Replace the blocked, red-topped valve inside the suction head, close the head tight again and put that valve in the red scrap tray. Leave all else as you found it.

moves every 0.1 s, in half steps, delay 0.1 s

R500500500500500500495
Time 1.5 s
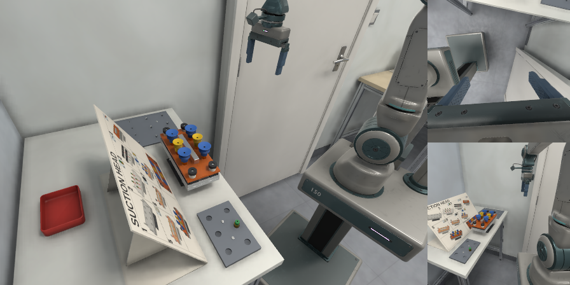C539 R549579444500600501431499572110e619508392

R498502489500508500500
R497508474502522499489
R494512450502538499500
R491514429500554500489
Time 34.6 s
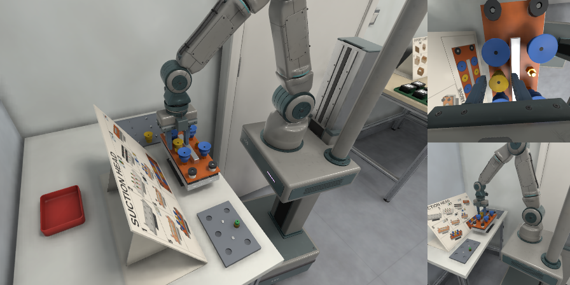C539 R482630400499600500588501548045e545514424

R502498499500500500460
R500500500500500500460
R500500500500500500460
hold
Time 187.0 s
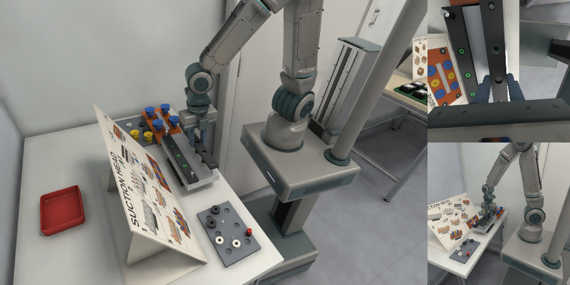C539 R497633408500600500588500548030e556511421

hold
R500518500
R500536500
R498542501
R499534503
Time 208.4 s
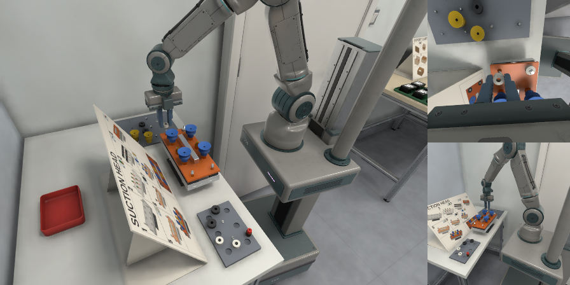C539 R469628424499600500587501549020e540516420

hold
R500500500
hold
R500506500
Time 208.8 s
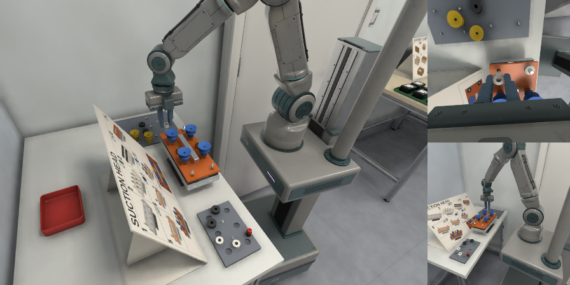C539 R469628424499600500587500549020e539516420

R500516500503500501500
R500524500
R499522498
R500516500
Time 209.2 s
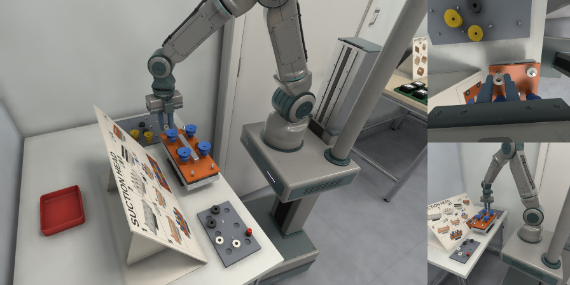C539 R469631424499600502587500549020e538517419

hold
hold
hold
R500516500
R500530500
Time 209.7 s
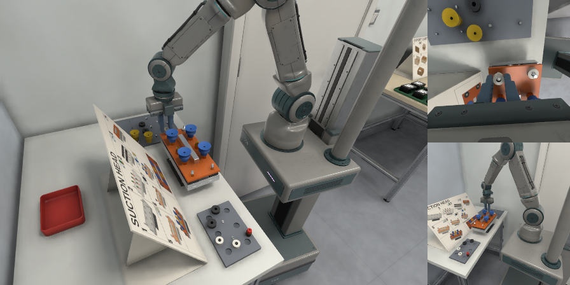C539 R469633424499600501587500549020e537518419

R500524500
hold
hold
R500502500500500500513
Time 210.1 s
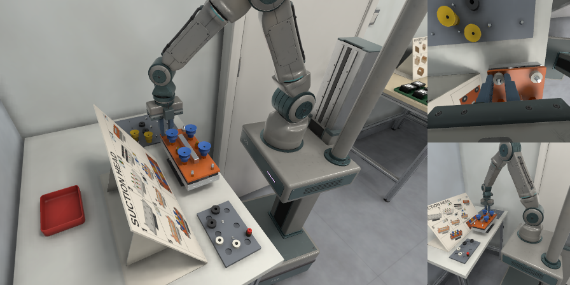C539 R469637424499600501587500549020e534519418

hold
hold
hold
R500482500
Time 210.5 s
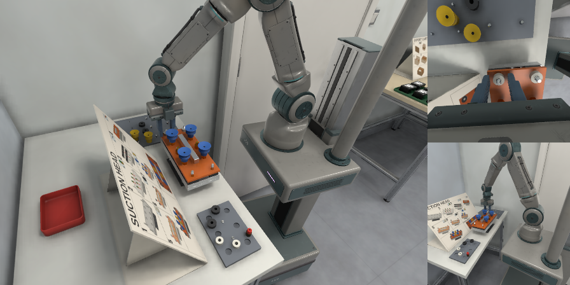C539 R469637424499600501587500549033e534519418

R501456497
R510428485
R523410464
R538412438
